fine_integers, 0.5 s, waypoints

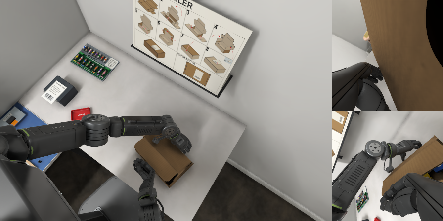R 327 7 270, 2 100 -2, 74 -3 -67, 0, tips 13 38 105, 18 46 106, 3 42 105, -11 42 102, -23 44 92. L 530 -26 55, 10 18 -98, -7 98 17, 81, tips 13 13 102, 18 -92 103, 3 -92 104, -11 -92 101, -24 -90 84. Base. Camera 321 -158 1112, 26 27 -93, 72 -70 0
32748,719,27023,-14938,-6467,-6683,0,1252,3793,10460,1791,4601,10555,288,4225,10525,-1084,4202,10206,-2322,4362,9199,52998,-2569,5504,-967,30168,2718,8060,1274,1320,10204,1800,-9168,10323,328,-9159,10431,-1056,-9207,10110,-2355,-8988,8444,0,0,0

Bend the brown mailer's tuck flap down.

35092,2037,24083,-17005,-5825,-7624,0,1266,4207,10330,1739,4271,10492,326,4079,10501,-1083,4277,10203,-2323,4358,9200,52974,-2524,5520,-967,30167,2719,8060,1370,1279,10199,1806,-9167,10328,334,-9177,10427,-1051,-9225,10104,-2360,-9055,8437,-1,3,0
